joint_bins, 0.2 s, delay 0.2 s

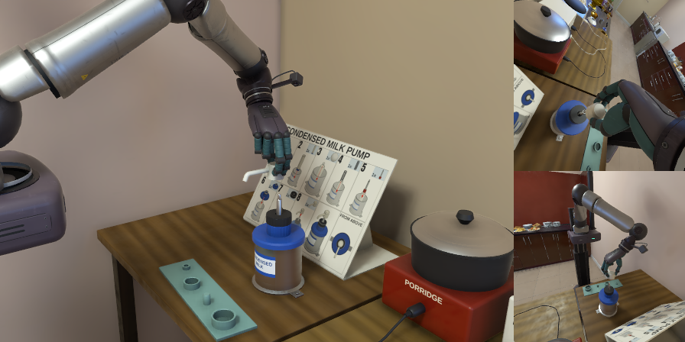R joints 9 62 41 68 116 -93 -37, 615 17 275, 0 0 -100, -24 -97 0, 27, tips 15 26 124, 24 68 126, 5 67 125, -10 42 56, -22 41 51. Torso joints 854. Base. Camera -54 -857 644, 55 77 -33, 81 -58 0

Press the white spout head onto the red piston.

128 128 128 128 128 129 128 31 128 128 128 128 128 128 128 128 128 128 128 128 128 128 128 128 128 128 128
